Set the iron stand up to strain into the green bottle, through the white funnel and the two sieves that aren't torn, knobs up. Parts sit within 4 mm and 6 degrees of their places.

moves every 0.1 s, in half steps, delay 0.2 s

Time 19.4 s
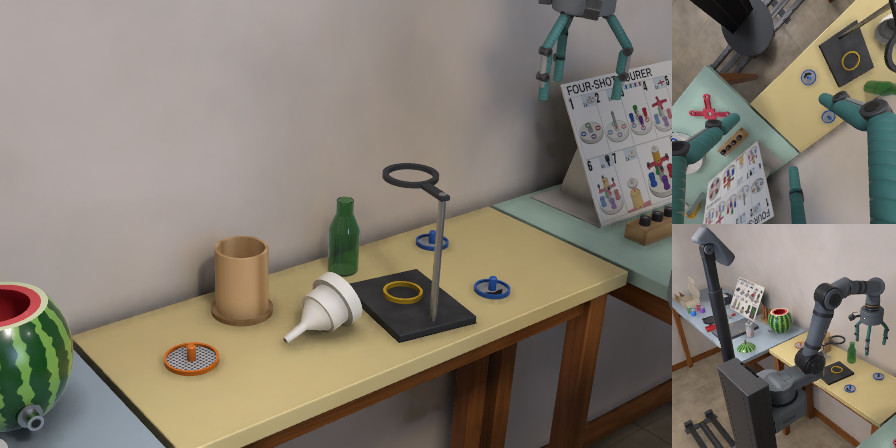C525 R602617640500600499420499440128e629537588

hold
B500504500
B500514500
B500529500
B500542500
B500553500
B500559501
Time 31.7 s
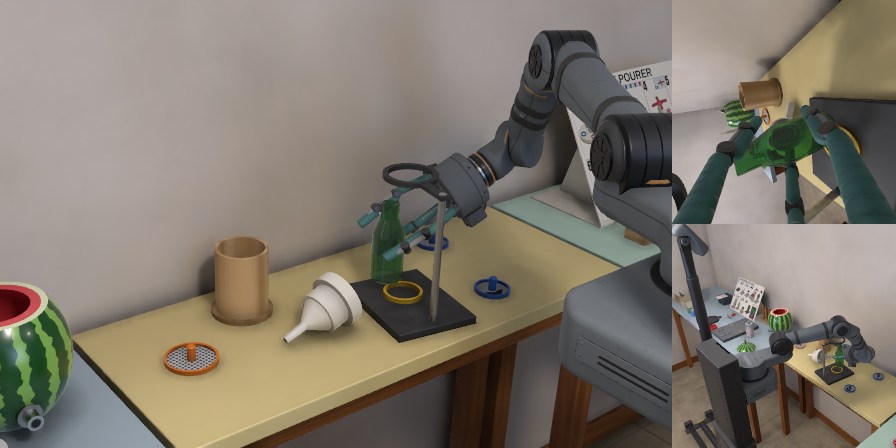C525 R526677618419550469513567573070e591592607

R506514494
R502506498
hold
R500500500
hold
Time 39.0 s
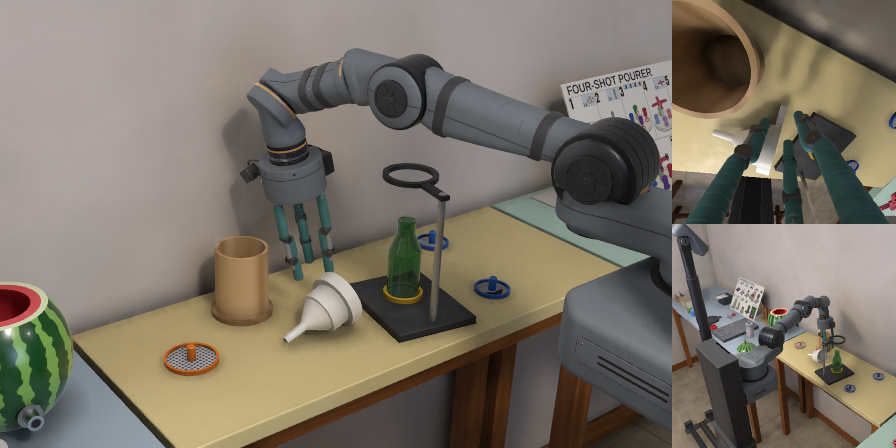C525 R495683606519598507483496598044e527596567

R510552504
R512560504498500498500
R510552504
R506540504
R504520502
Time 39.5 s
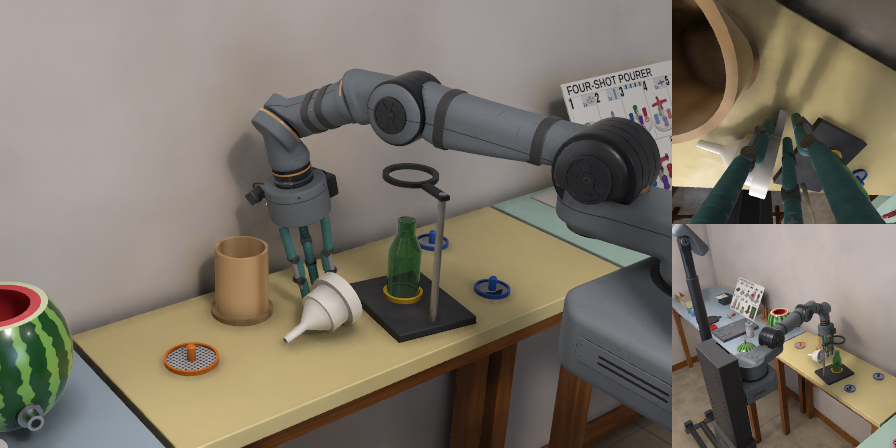C525 R498696607520598506483497598034e527605569

hold
R500500500
R498500500500500500476
R498500500
hold
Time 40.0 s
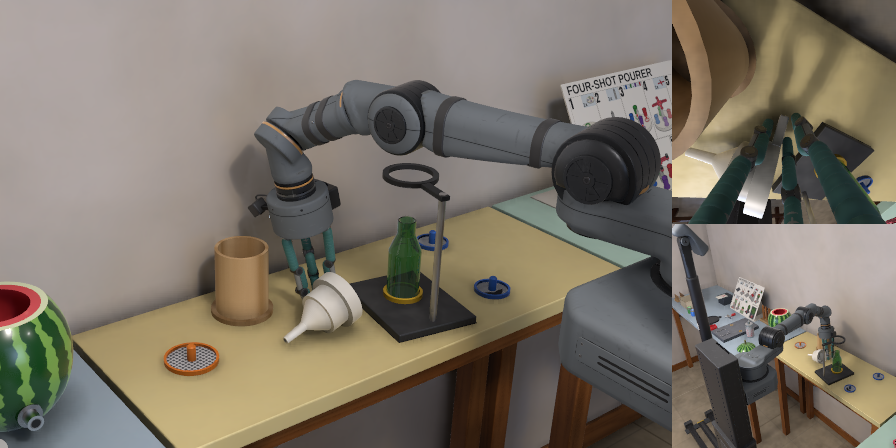C525 R498698607520598507483497598034e527606569

hold
hold
hold
hold
hold
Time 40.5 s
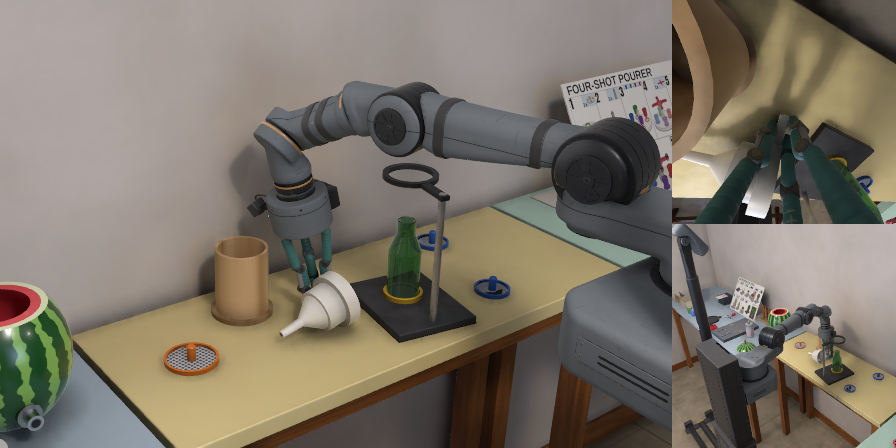C525 R498699607520598507483497598022e527607569

R500498500
R500486500
R500472500
R502454498
R502444498
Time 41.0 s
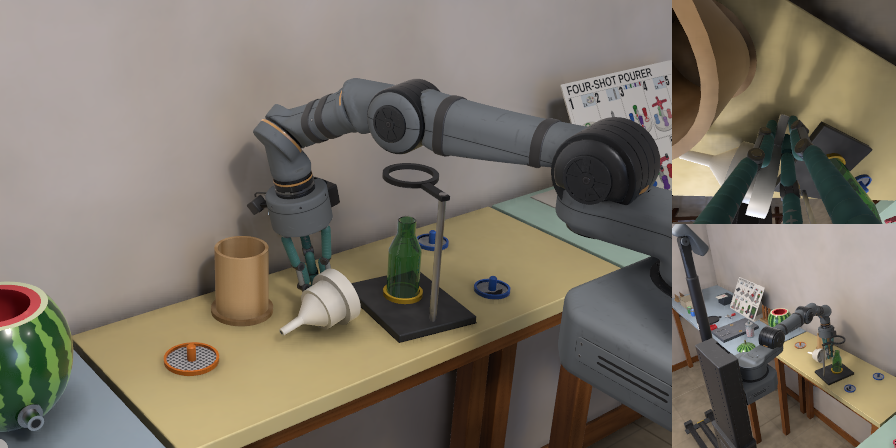C525 R498696607520598507483497598022e527604569

R502450498
R502464498
R500482500
R500494500
hold
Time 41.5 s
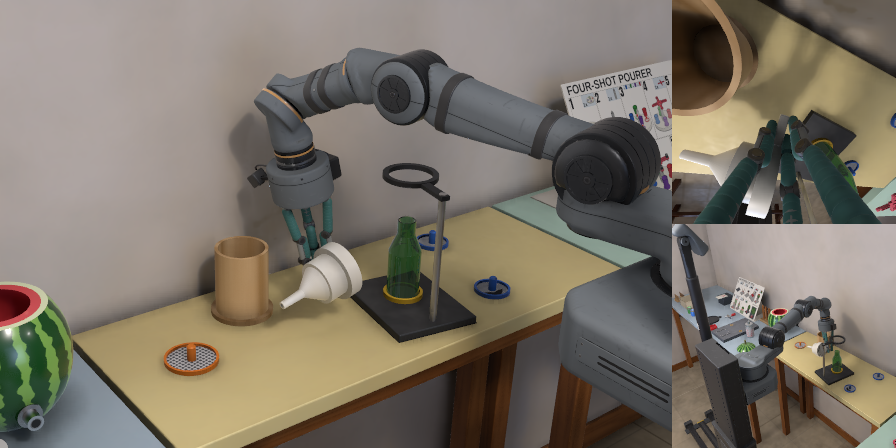C525 R498685607520598507483497598022e528595568

hold
R500484500
R502462502502498500500
R506434504506498496500
R510416506512498490500
R512410510519496481500
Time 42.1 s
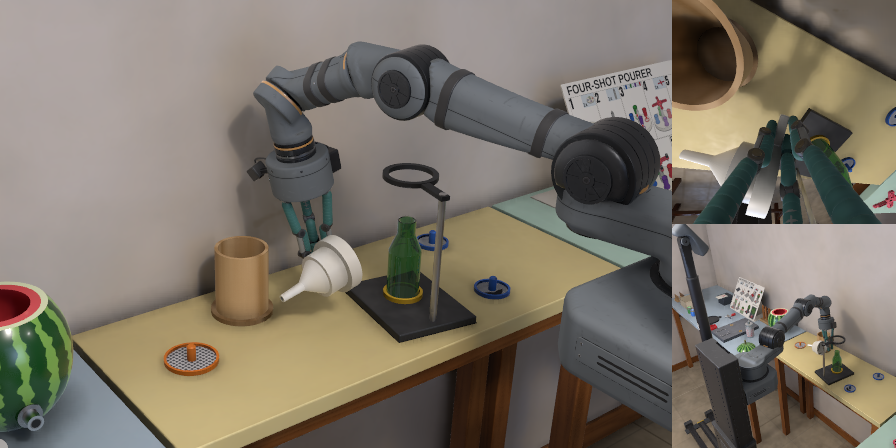C525 R498677608521597509482495598022e529589567

R516416513525496475500
R518422515527496473500
R520426515529494473500
R523428517529494473500
R521428517529494471500
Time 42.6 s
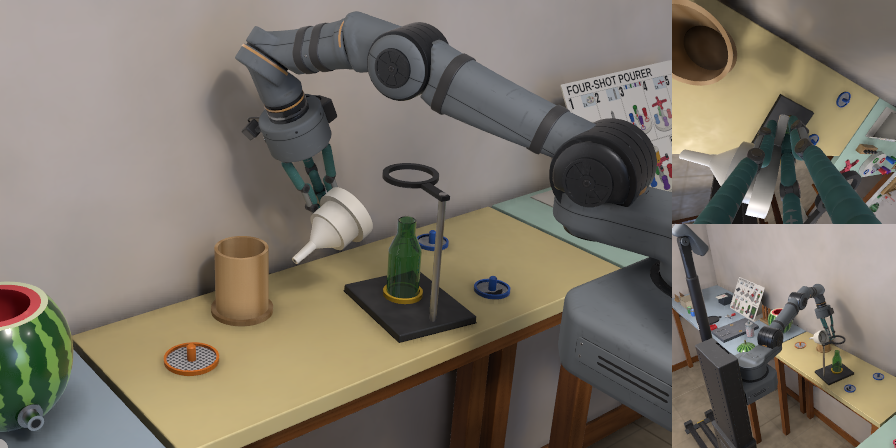C525 R502657611536589528476480595022e525583559

R521428517529494471500
R520430515531494473500
R520428515531494473500
R521428517529496473500
R521430517529496473500
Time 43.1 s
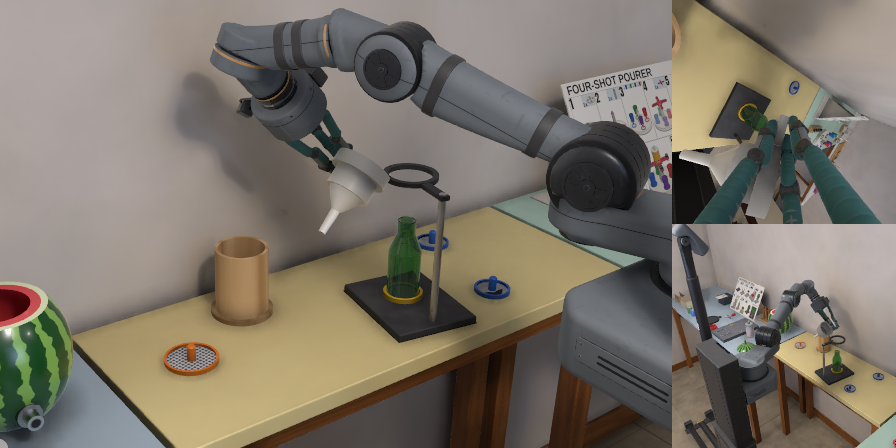C525 R507638616552567552463462585022e521581550

R523432517529494473500
R525432517529494473500
R527436519529494473500
R531442523529494473500
R537452525529494473500
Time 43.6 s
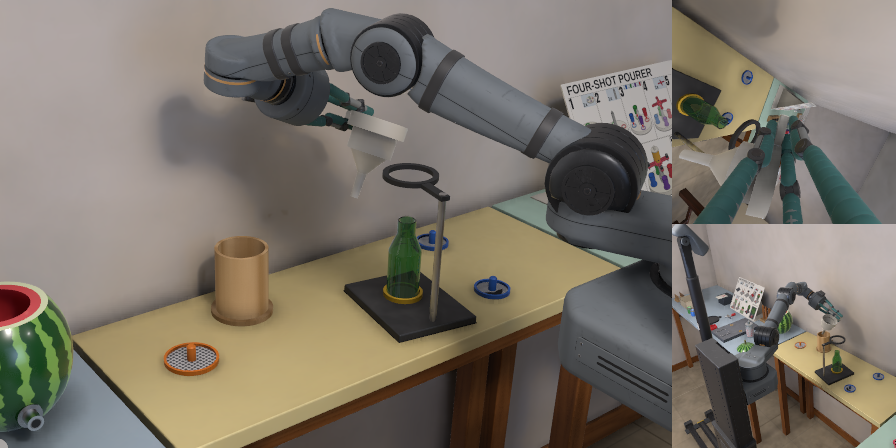C525 R513619621561537570448452571022e520577545

R547472527527496475500
R551498528525496479500
R539532523516498486500
R518560511508500492500
R504572502
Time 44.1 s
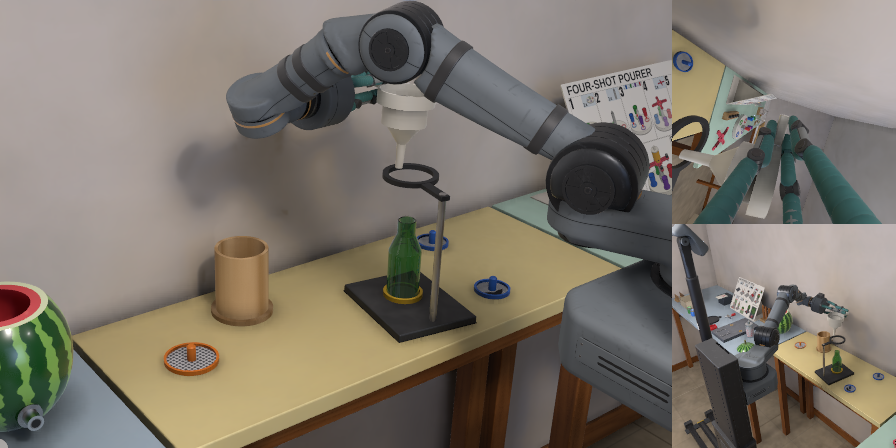C525 R525613628562504579433449555022e522576549

R500568498
R500556500
R500542500
R500524500
hold
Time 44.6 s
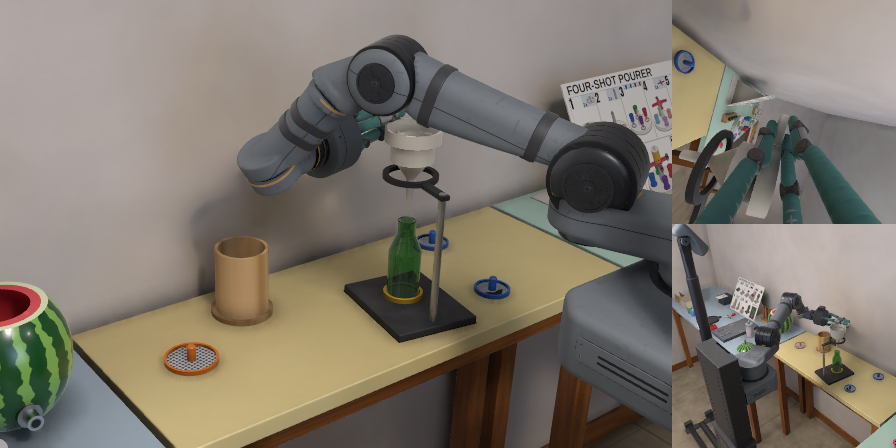C525 R526628629562501578433449554022e519589551

R500502500
hold
R500500500
hold
hold
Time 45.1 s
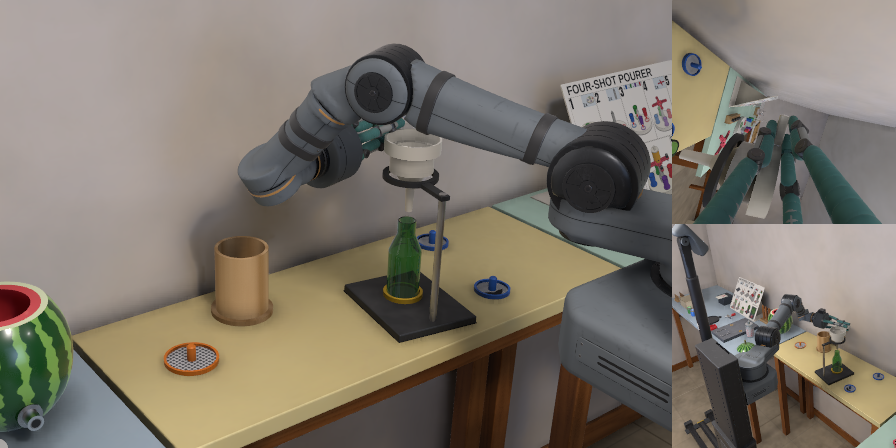C525 R525630629562502578433449554022e519589551

hold
R500502498
R498506498
R498508498
R500508498
R500510500
R500512500
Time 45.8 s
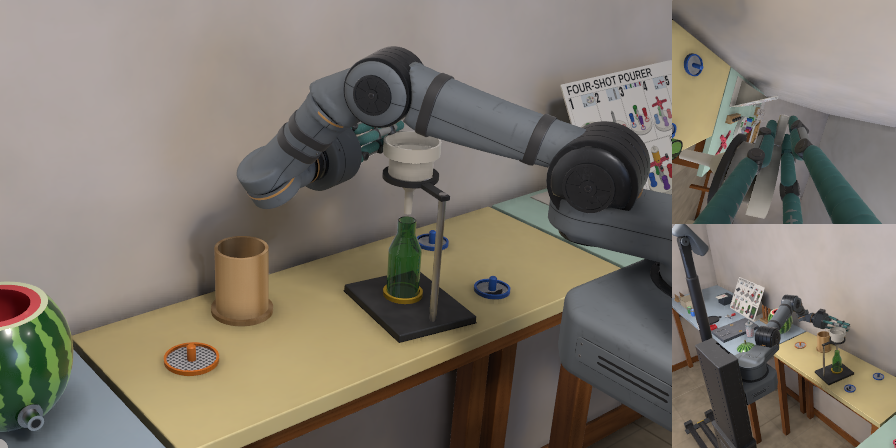C525 R525632628562502578433449554022e518590551

R500512500
R500510500
R500510500
R500510500
R500510500
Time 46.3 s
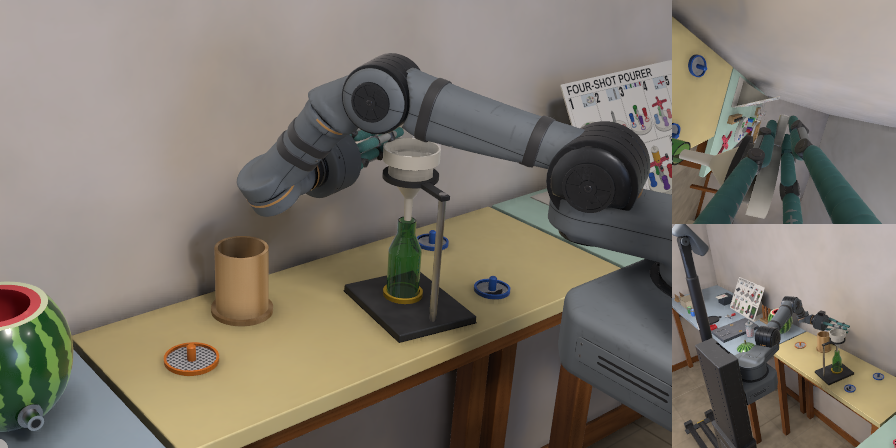C525 R525635628562502578433449554022e518593552

R500510500
R500510500
R500510500
R500510500
R500510500
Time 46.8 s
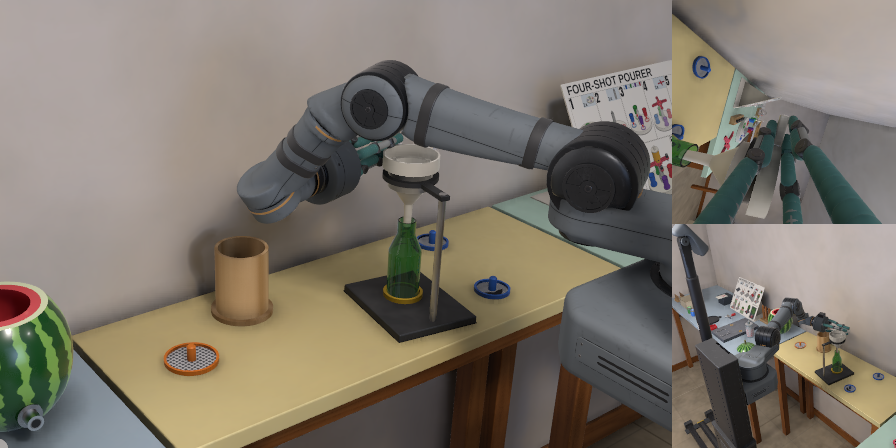C525 R525638628562502578433449554022e517595552

R500510500
R500510500
hold
hold
R500500500
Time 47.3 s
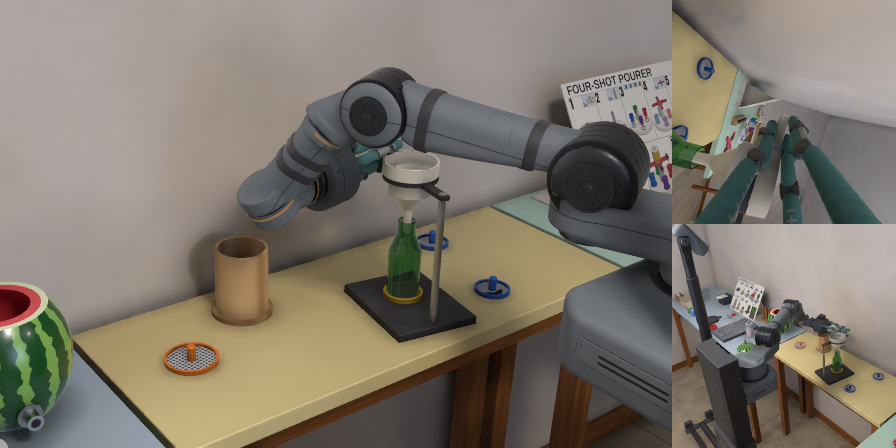C525 R525640628562502578433449554022e517597552

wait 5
R500500500500500500516
hold
hold
hold
hold
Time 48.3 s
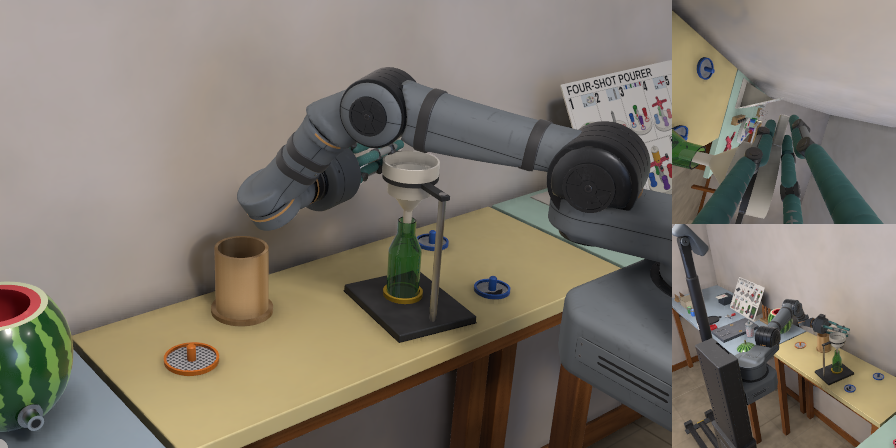C525 R525640628562502578433449554038e517597552

hold
R496500496
R490500486
R479500473
R467498457
R456494445
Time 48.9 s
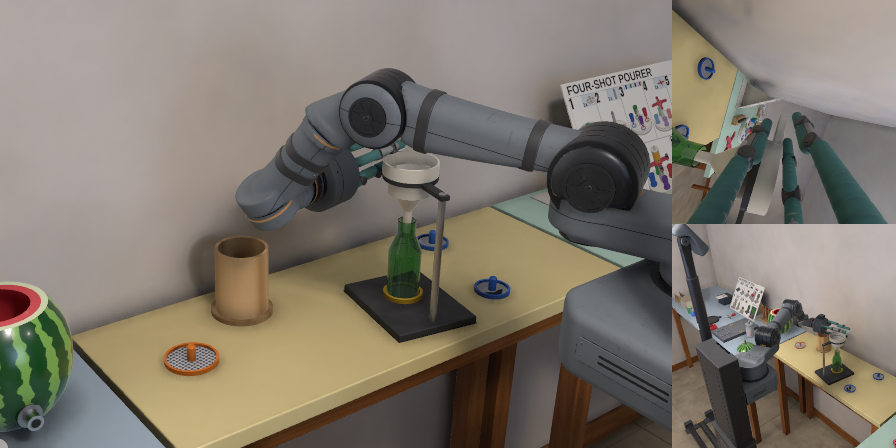C525 R523640625562502578433449554038e516598550

R448488436
R452472439
R469444459
R485424480500500500500
R496422496
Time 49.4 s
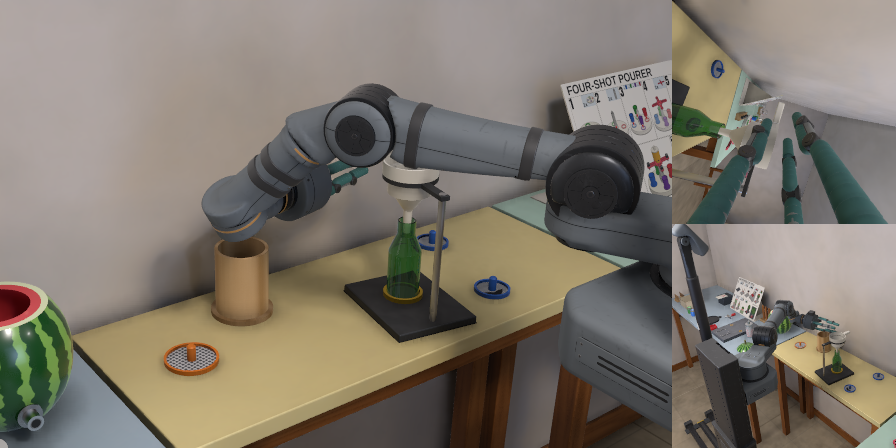C525 R512635611562502579433450554038e511597538

R500432500
R500450500
R500468500
hold
hold
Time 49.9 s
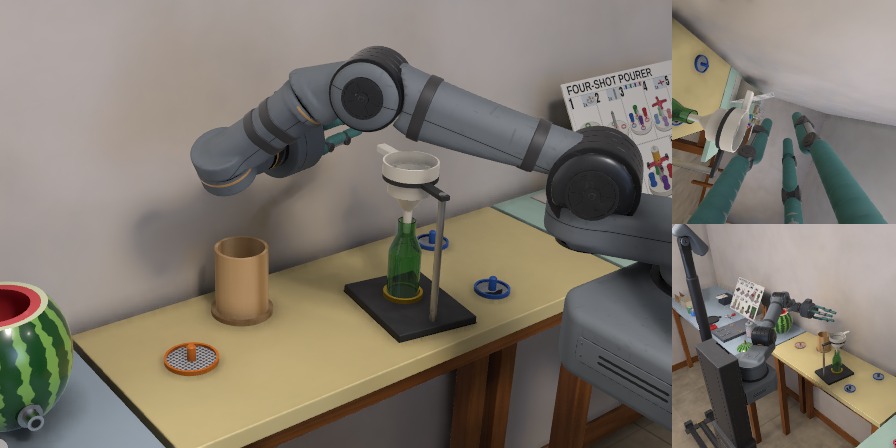C525 R511618610562503579433450554038e513585536

hold
hold
B500497500
B500486500
B500471500
